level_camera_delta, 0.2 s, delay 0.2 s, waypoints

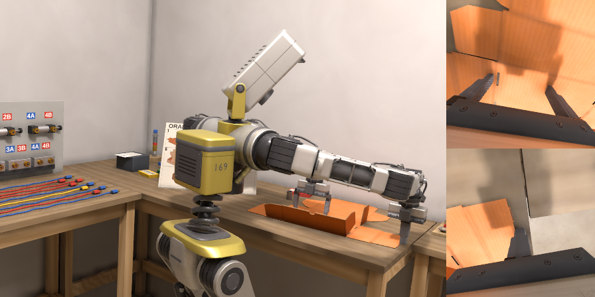R 627 525 1505, 0 100 0, 83 0 -55, 0. L 360 522 1731, -5 100 -8, 84 0 -54, 108. Base. Camera 538, 1 17 99, 100 -7 0

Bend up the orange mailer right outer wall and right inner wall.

R493471508505500510500 L500509499498501502501 B500500500
